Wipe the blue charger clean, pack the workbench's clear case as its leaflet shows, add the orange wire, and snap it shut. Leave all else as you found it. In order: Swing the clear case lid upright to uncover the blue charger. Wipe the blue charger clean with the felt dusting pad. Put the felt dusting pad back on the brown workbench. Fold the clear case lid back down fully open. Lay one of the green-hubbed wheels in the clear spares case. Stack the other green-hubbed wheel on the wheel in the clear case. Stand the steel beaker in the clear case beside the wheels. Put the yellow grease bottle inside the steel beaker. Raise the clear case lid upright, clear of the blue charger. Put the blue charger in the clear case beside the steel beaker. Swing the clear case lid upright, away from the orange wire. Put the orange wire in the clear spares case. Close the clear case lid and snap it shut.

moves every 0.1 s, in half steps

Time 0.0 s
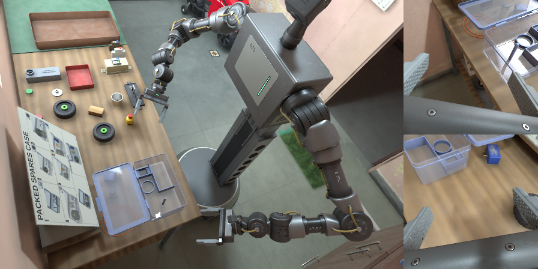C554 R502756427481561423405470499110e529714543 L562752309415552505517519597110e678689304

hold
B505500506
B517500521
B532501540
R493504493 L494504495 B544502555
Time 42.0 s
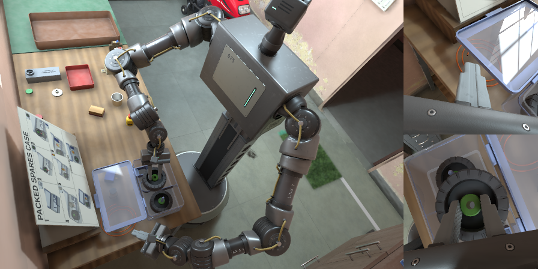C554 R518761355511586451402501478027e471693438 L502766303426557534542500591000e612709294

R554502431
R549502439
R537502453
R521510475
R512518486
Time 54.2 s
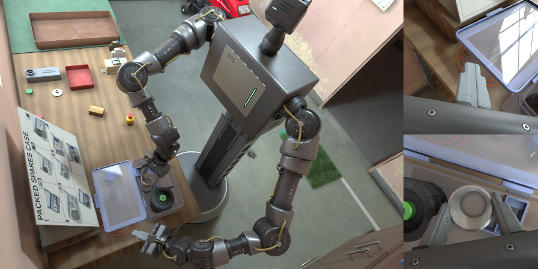C554 R510776359475591468421500561053e483677411 L502766303426557534542500591000e612709294

R500542503
hold
hold
R501500502
hold
R501504502
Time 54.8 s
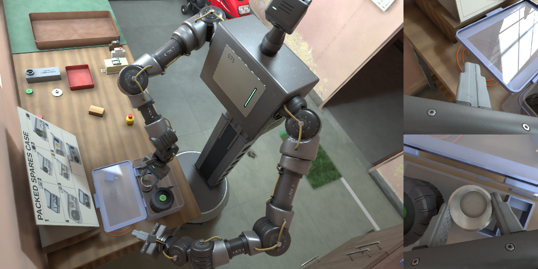C554 R510780360475591467421500561053e483681412 L502766303426557535542500591000e612709294

R501508502
R501514502
R500516503
R498516501
R500516500
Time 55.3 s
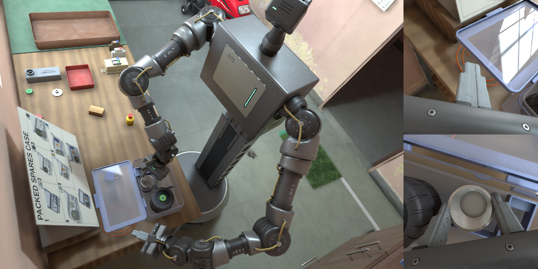C554 R509783360475591468421500561053e484683412 L502766303426557535542500591000e612709294

R500514500
hold
R500502500
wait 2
R500502500500500500510
R500502500500500500508
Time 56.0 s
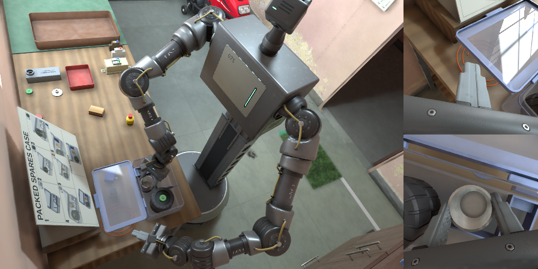C554 R510785360475591467421500561053e484684412 L502766303426557535542500591000e612709294

hold
hold
hold
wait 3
R500490500
R500476500
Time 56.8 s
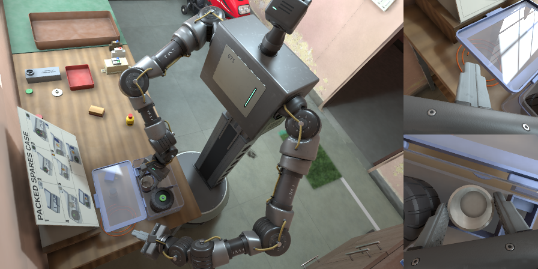C554 R510784360475591467421500561061e484684412 L502766303426557535542500591000e612709294

R498452501
R501428504
R493416520500494500500
R484422546500484500500
R472446577500474500500
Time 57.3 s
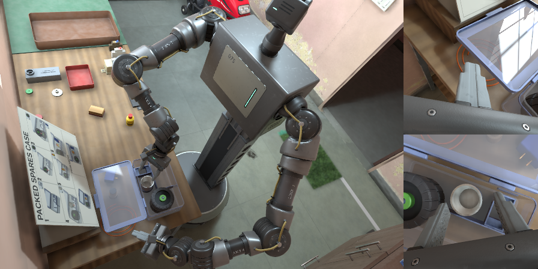C554 R508767365477591466417500556061e478673414 L502766303426557535542500591000e612709294

R465472598498466501500e421464595
R462490610498464501500
R460496611497462500500
R463496612497462500500
R463496612497462500500e446518701
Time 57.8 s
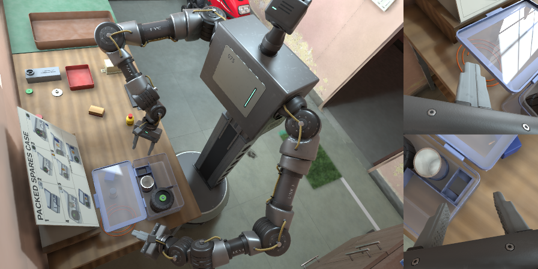C554 R499764391488590459404500528061e459668445 L502766303426557535542500591000e612709294

R463496612497462500500e468518707
R461496613497460500500
R462494610497460500500
R463496609497462500500
R463496609497462500500e535488666
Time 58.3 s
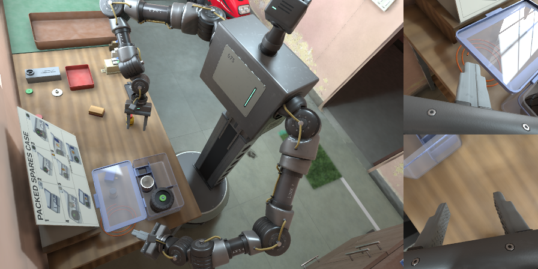C554 R489763419503589455400501496061e457668492 L502766303426557535542500591000e612709294

R463496612498462501500e542482652
R461496613497462502500e546470630
R462494610497462502500
R468496595497466500500
R478498571499476498500e534488560
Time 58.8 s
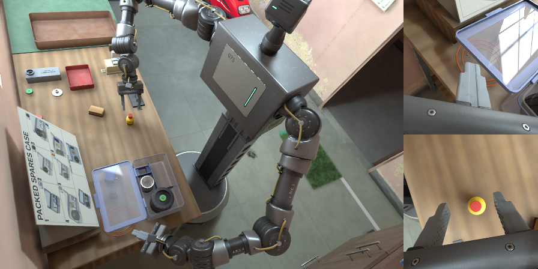C554 R481762444516588456406500466061e467662522 L502766303426557534542500591000e612709294

R486498542500484500500e524498539
R494500519
R498500504
hold
hold
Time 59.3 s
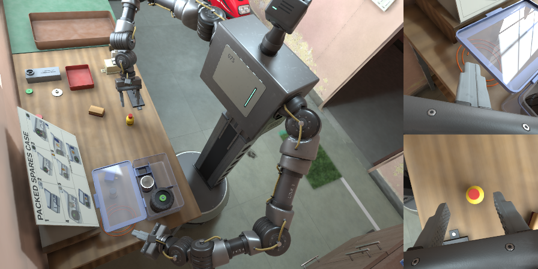C554 R480762448518588457408500462061e470662527 L502766303426557535542500591000e612709294

hold
R501520494500500500477
R501542487
R504558482
R504556482
R505552486
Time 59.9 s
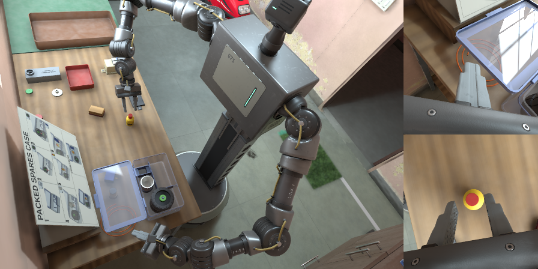C554 R480771445518588457408500462038e468668521 L502766303426557535542500591000e612709294

R505544489
R502536493
R502528496
R500516500
hold
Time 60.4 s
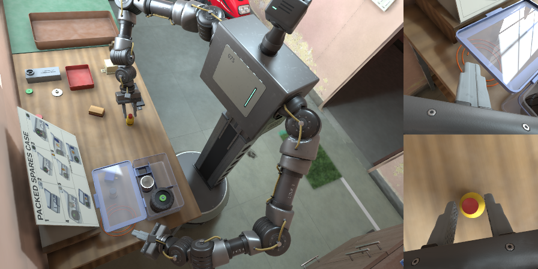C554 R481780443518588457408500462038e466673517 L502766303426557535542500591000e612709294

hold
hold
R500498500500500500478
hold
hold
hold
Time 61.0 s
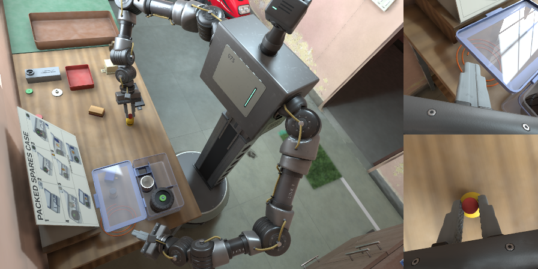C554 R481780443518588457408500462020e467673517 L502766303426557535542500591000e612709294

hold
hold
R500500500500500500496
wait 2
R500472500
R500444500e500464517
R500414497
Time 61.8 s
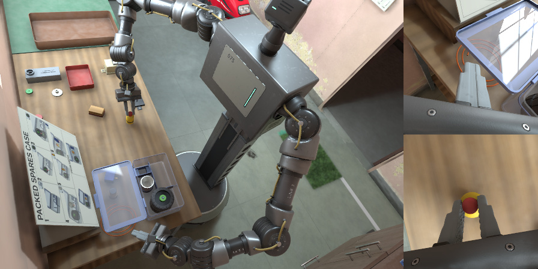C554 R480773443518588457408500462020e467670519 L502766303426557535542500591000e612709294

R502402496
R507398482
R514402465499504498500
R523418436499510498500
R531438413500518500500e463484436
